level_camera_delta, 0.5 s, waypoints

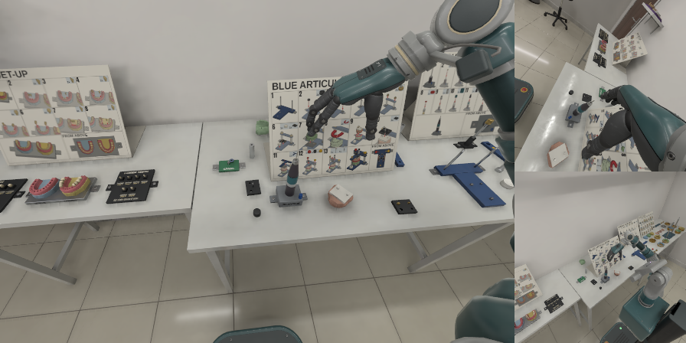R 171 264 337, 0 100 1, -99 0 16, 96, tips 15 -12 123, 21 106 124, 4 106 125, -13 107 122, -28 104 102. Base. Head -6 49. Camera 526, 0 75 66, 100 0 0

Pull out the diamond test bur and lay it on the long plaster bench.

R500507500 B500500500
